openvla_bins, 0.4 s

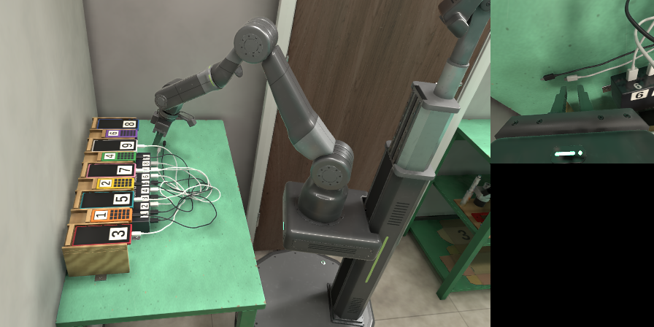R -319 -78 1457, -42 70 57, -10 59 -80, 21. Camera 895, 11 -79 -61

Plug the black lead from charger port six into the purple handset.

134 120 135 109 218 169 48
